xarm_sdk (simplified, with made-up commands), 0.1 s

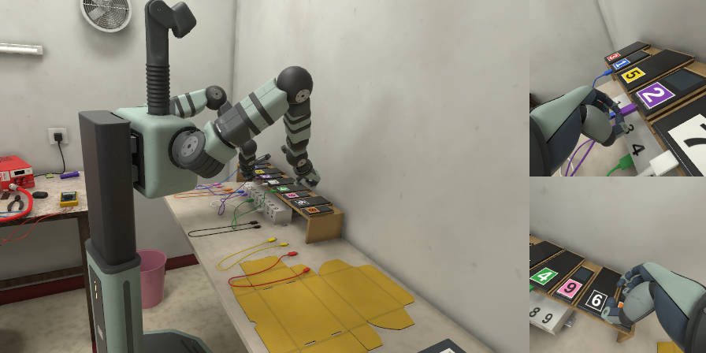R 521 -194 201, 17 47 -87, 94 -34 0, 14, tips 14 21 91, 14 58 92, 5 36 63, -8 34 55. L 562 133 103, 46 -10 -88, -20 -98 0, 0, tips 14 -34 88, 16 -47 92, 5 -37 54, -8 -34 49. Base. Camera -404 -967 647, 64 69 -33, 75 -66 8
right.set_servo_cartesian([521.3, -194.4, 200.9, -179.8, -30.1, 70.0])
right.set_gripper_position(146)
right.move_thumb(14.1, 20.8, 90.6)
right.move_index(14.3, 58.1, 91.8)
right.move_middle(5.4, 36.4, 62.5)
right.move_ring(-8.1, 34.0, 55.5)
left.set_servo_cartesian([562.4, 132.8, 103.0, -180.0, -27.9, -11.8])
left.set_gripper_position(0)
left.move_thumb(14.0, -34.2, 88.5)
left.move_index(15.5, -47.3, 91.7)
left.move_middle(5.0, -36.7, 54.5)
left.move_ring(-8.1, -33.5, 48.9)
base.move(0.0, 0.0, 0.0)

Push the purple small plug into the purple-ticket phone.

right.set_servo_cartesian([521.4, -194.4, 200.7, -179.8, -30.1, 70.0])
right.set_gripper_position(142)
right.move_thumb(14.2, 20.6, 90.6)
right.move_middle(5.4, 36.4, 62.6)
right.move_ring(-8.1, 34.0, 54.7)
left.set_servo_cartesian([559.7, 132.3, 103.3, -179.9, -27.9, -12.1])
left.move_thumb(15.0, -34.7, 88.9)
left.move_index(16.2, -44.3, 90.3)
left.move_middle(5.0, -37.7, 54.0)
left.move_ring(-8.1, -35.1, 48.3)
